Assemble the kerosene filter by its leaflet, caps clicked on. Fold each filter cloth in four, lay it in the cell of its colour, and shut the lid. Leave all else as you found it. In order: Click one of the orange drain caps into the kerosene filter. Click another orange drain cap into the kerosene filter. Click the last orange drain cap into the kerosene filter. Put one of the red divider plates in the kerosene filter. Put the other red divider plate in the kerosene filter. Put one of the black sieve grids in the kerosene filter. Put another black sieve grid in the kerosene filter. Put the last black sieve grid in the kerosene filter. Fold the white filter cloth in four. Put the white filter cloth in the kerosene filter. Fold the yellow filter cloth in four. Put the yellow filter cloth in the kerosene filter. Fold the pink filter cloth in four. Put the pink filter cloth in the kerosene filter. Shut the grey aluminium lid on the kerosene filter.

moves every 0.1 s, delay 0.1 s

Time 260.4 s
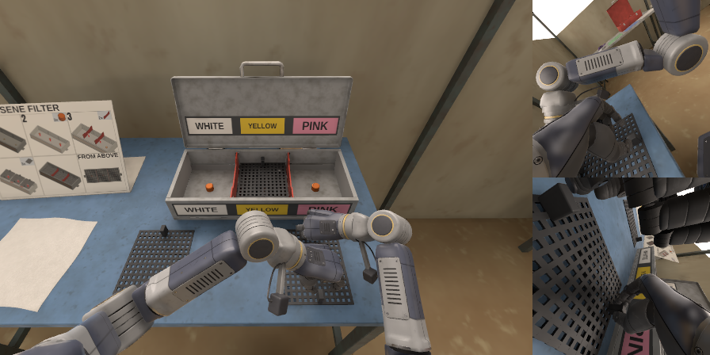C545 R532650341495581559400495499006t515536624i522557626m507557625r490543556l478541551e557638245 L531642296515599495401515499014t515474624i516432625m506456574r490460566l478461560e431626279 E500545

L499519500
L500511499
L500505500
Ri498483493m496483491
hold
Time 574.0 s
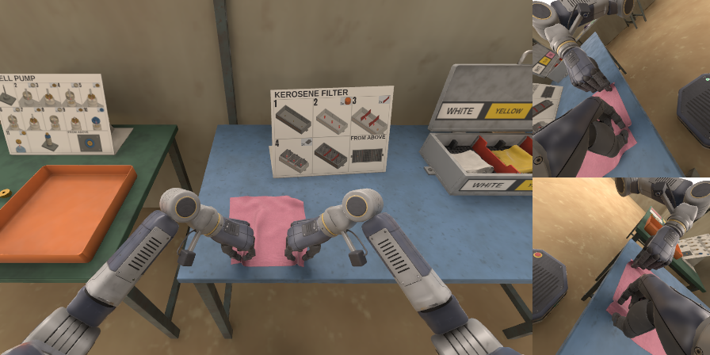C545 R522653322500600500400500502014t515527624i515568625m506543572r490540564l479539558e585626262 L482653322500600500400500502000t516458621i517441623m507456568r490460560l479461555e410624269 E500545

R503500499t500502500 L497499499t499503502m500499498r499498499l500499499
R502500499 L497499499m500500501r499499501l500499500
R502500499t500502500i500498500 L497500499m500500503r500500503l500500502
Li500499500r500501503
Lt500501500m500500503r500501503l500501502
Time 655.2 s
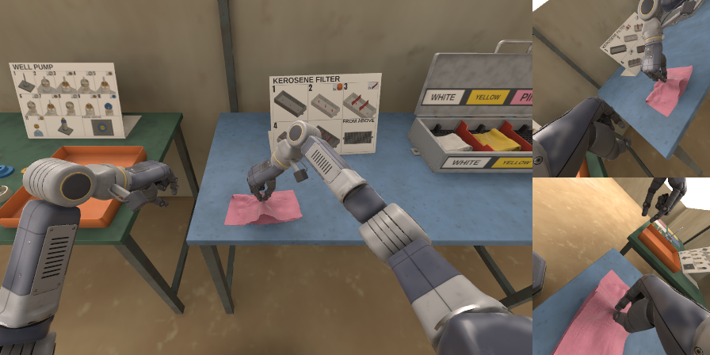C545 R497643365501600500401501489000t514537625i517550625m506545563r489543556l478542551e558599304 L440615344507599515457517411009t515470624i515436625m507456574r490460566l478461560e400620261 E500545

R501499492 B507500500
R501499490 B509500500
R501499489e508505496 B511500500
R501500487e509505496 B513500500
R501500486 B514500500
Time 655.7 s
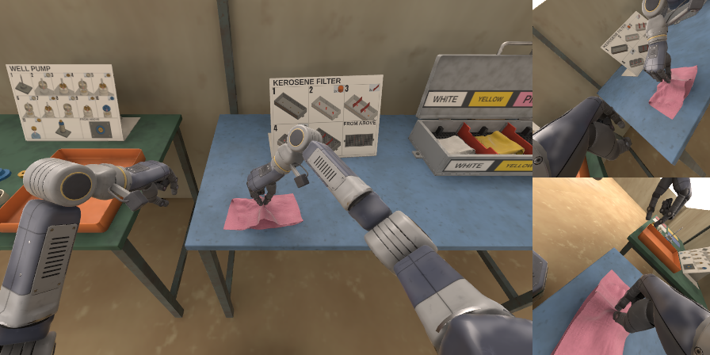C545 R497643361501600500401501490000t514537625i517550625m506545563r489543556l478542551e561602301 L440615344507599515457517411009t515470624i515436625m507456574r490460566l478461560e400620260 E500545

R500500484 B514500500
R500499484 B515500500
R501499483 B516500500
R501499483 B516500500
R501500484 B515500499
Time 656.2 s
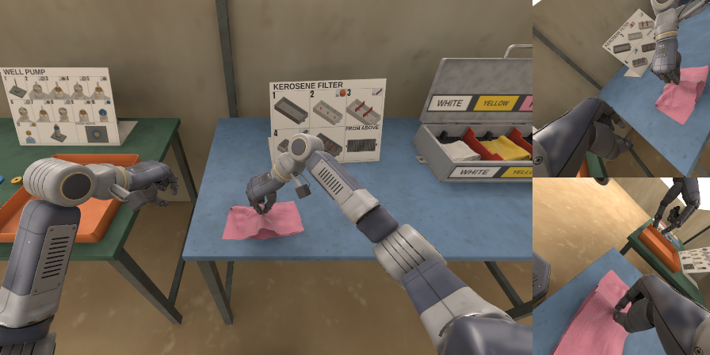C545 R497643353501600500401501490000t514537625i517550625m506545563r489543556l478542551e565607298 L440615344507599515457517411009t515470624i515436625m507456574r490460566l478461560e400620261 E500545

R501499484 B515500499
R501499484 B514500500
R500499486 B513500500
R500500487 B512500500
R500499489 B511500500
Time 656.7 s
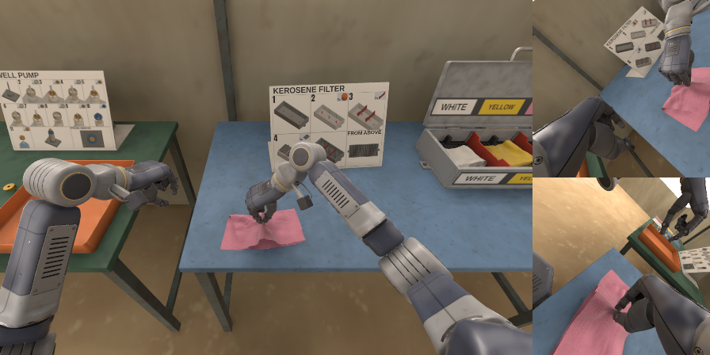C545 R497643344501600500401501490000t514537625i517550625m506545563r489543556l478542551e568612292 L440615344507599515457517411009t515470624i515436625m507456574r490460566l478461560e400620260 E500545

R501499491 B509500500
R501499492 B507500500
R501499494 B505500500
R500499496
hold
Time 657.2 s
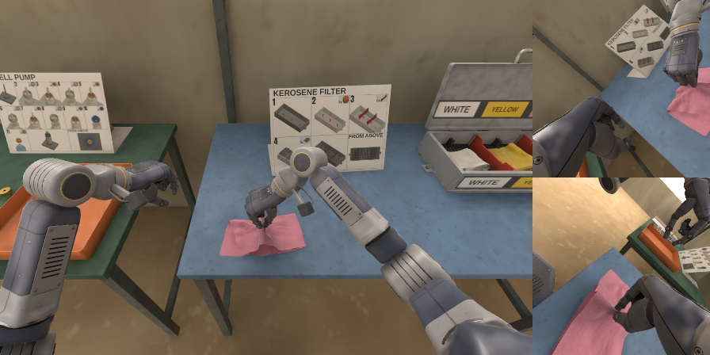C545 R497643341501600500401501490000t514537625i517550625m506545563r489543556l478542551e569614290 L440615344507599515457517411009t515470624i515436625m507456574r490460566l478461560e400620261 E500545

hold
hold
R501500499
hold
hold
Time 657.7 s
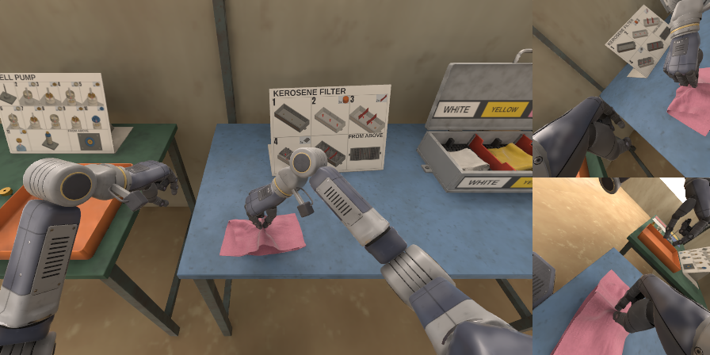C545 R497643341501600500401501490000t514537625i517550625m506545563r489543556l478542551e569614291 L440615344507599515457517411009t515470624i515436625m507456574r490460566l478461560e400620261 E500545

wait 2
L502500498500501501500t500505500i500494500
L505501497500502501500
R500499500499500500500 L508503495501504502500i500496500
L511506493501506504500
R500499500499500500500 L515508491502509506500
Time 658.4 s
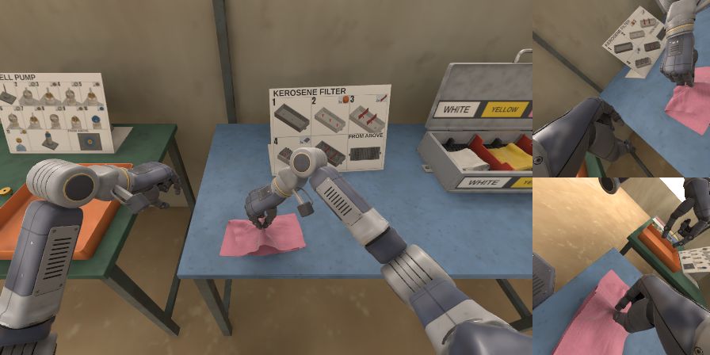C545 R497643341501600499401501489000t514537625i517550625m506545563r489543556l478542551e569614291 L442616343506599515454517413016t515475624i515431625m507456574r490460566l478461560e401620261 E500545

R501499501499500500500 L518509489502510506500
R501499501498500500500 L519510488502511506500
R500499501 L519510488501511507500
R500498501499500500500 L519510488501511507500
R500498501499500500500 L520511488502511507500
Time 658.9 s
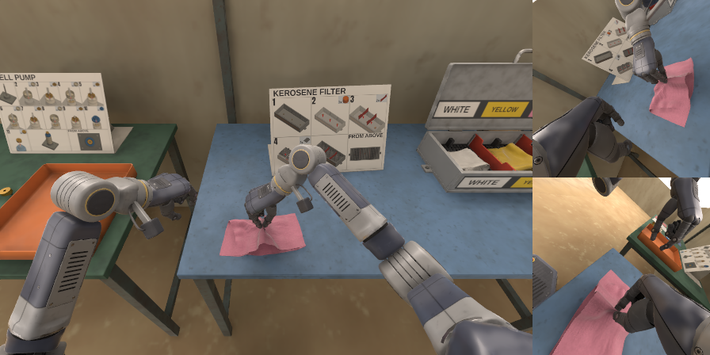C545 R497643341501600497401501489000t514537625i517550625m506545563r489543556l478542551e568613292 L450621338498598518437513423016t515475624i515431625m507456574r490460566l478461560e403623259 E500545

R500499500498500500500 L520510488502511507500
R500499500 L519510487502512507500
R500499501498500500500 L519511487501512506500e500501499
R500499501 L519511488501511506500
R500499501499500500500 L519510489502511507500
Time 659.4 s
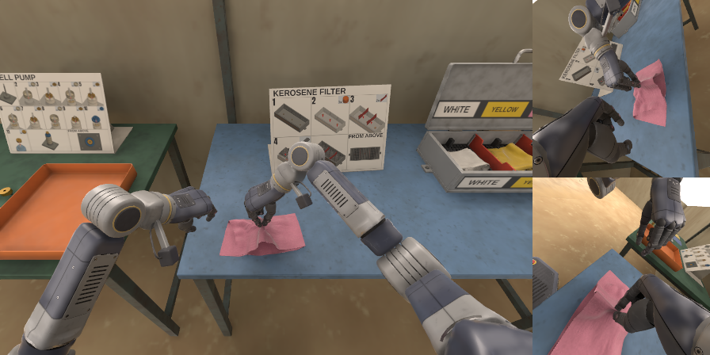C545 R496642342501600493401500489000t514537625i517550625m506545563r489543556l478542551e567611294 L460627331490597523421506439016t515475624i515431625m507456574r490460566l478461560e405625258 E500545

R500499501498500500500 L520510489503511506500
R500499501498500500500 L522511489503512504500
R500498501498500500500 L523512490504512503500
R500499501498500500500 L523513491505512502500
R499499502498500500500 L524513492505512501500
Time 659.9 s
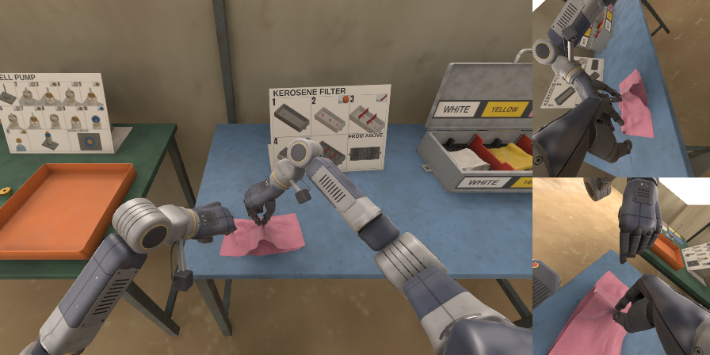C545 R496642343501599490401500489000t514537625i517550625m506545563r489543556l478542551e566610295 L471633326486594531409500458016t515475624i515431625m507456574r490460566l478461560e408626257 E500545

R499499502497500500500 L524512492505512501500
R500499502497500500500 L524512492505512502500
R500499502498500499500 L524513492505512502500
R499499501498500499500 L524513492504512501500
R499499501 L523514495503510501500
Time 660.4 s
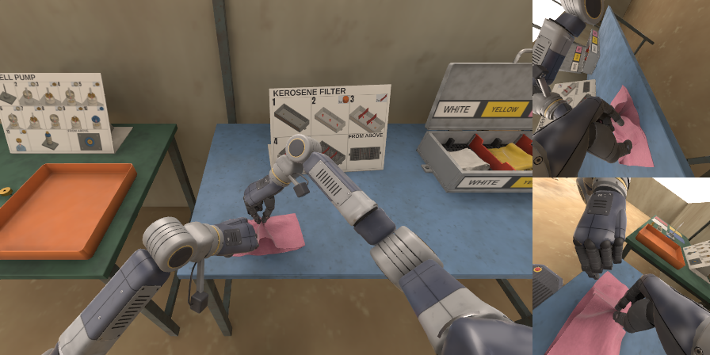C545 R496642345502599485401500489000t514536625i517550625m506545563r489543556l478542551e564608297 L484641322492590543402500480016t515475624i515431625m507456574r490460566l478461560e411629254 E500545

R500499501499500500500 L522515498503507501500
L519514501
L516512502
L511508502
L506505501
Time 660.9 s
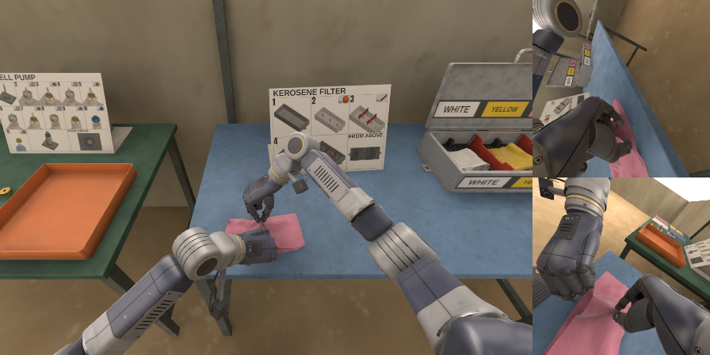C545 R495642345502599483401500489000t514536625i517550625m506545563r489543556l478542551e562607298 L495648322495588547400499491016t515475624i515431625m507456574r490460566l478461560e414630256 E500545

L502502500
hold
hold
hold
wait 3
L500502501
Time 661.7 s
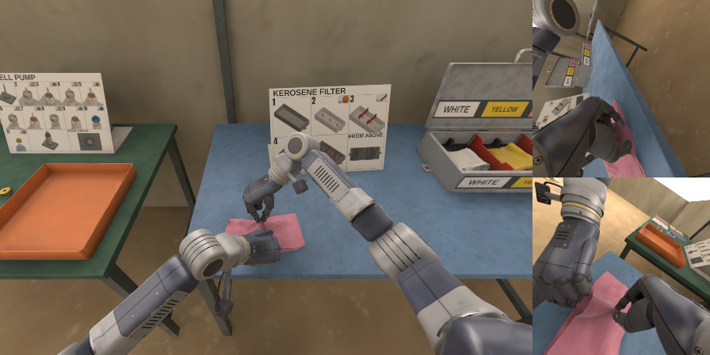C545 R495642345502599483401500489000t514536625i517550625m506545563r489543556l478542551e563607298 L497650322495588547400500491016t515475624i515431625m507456574r490460566l478461560e415631256 E500545

L500504504
L500504507
L501504509
L501505507
L501505505
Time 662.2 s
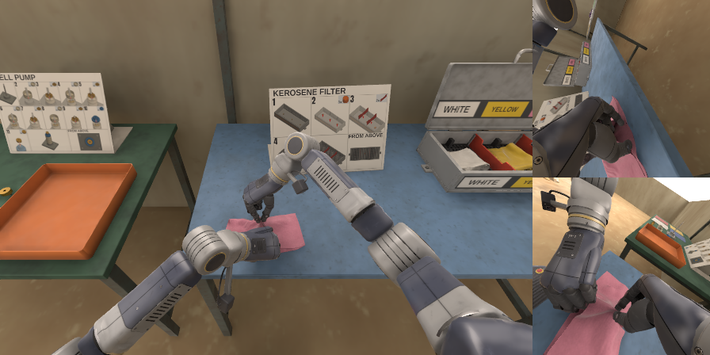C545 R495642345502599483401500489000t514536625i517550625m506545563r489543556l478542551e563607298 L497652326495588547400500491016t515475624i515431625m507456574r490460566l478461560e416630258 E500545

L500504502
L500502500
L500502499
Li500499500
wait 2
Lt501495500i500504500
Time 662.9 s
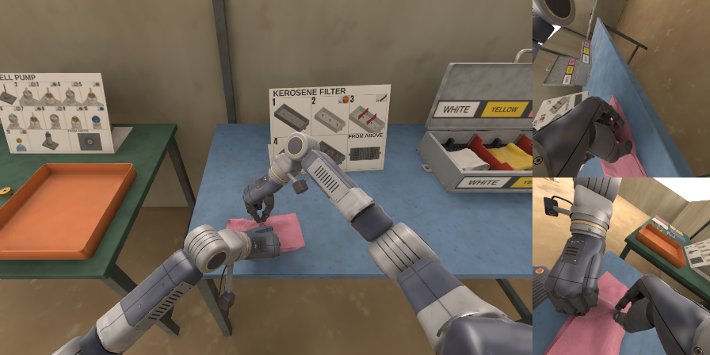C545 R495642345502599483401500489000t514536625i517550625m506545563r489543556l478542551e563607298 L497653327496588547400500491016t514475624i515431625m507456574r490460566l478461560e416630259 E500545

hold
Li500505500
Lt501495500i501506500
Li501506500
Lt500496500i501507500
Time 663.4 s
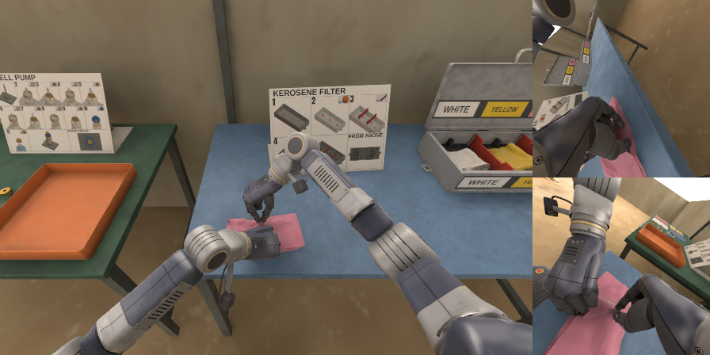C545 R495642345502599483401500489000t514536625i517550625m506545563r489543556l478542551e562607298 L498653327496588547400500491009t515470624i515434626m507456574r490460566l478461560e416630259 E500545

Lt500496500i501508499
Lt500496500i501509499
Lt500496500i501509499
Lt500495500i501508499
Lt500495500i501509499
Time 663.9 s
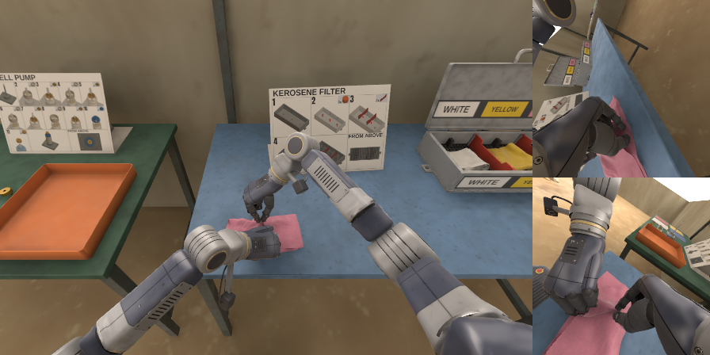C545 R495642345502599483401500489000t514536625i517550625m506545563r489543556l478542551e562607298 L498653327496588547400500491001t515464624i515441627m507456574r490460566l478461560e416630259 E500545

Lt500495500i501508499
Lt500495500i501509498
Lt500494500i502509498
Lt500494500
Li501506498
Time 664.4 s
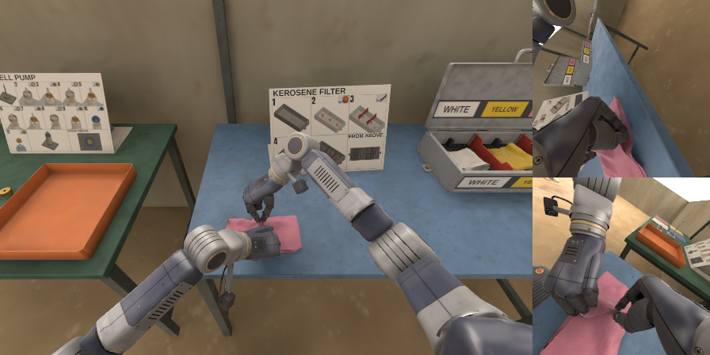C545 R495642345502599483401500489000t514536625i517550625m506545563r489543556l478542551e562607298 L498653327496588547400500491000t515458625i517448626m507456574r490460566l478461560e416630259 E500545

Lt501491497i501510497m500500499r500500499l501500499
Lt502481493i503519492m500500497r500500497l501500497
Lt504474489i505525488
Lm500500497r500500497l501500497
Lm500500497r500500497l501500497
Lm500500497r500500497
